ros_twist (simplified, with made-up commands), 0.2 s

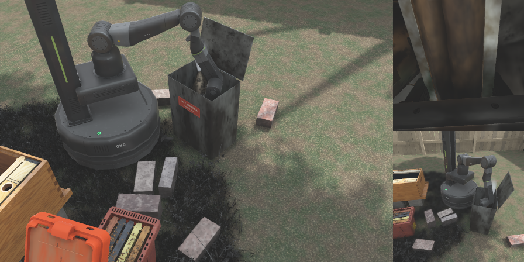R 463 -227 191, -23 26 -94, 0 -96 -27, 69. Camera -117 -1586 1471, 27 67 -69, 92 -40 -2

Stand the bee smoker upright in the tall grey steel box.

twist: {linear: {x: 0.002, y: 0.002, z: -0.049}, angular: {x: 0.00, y: 0.00, z: 0.00}}
gripper: {position: 0.059}
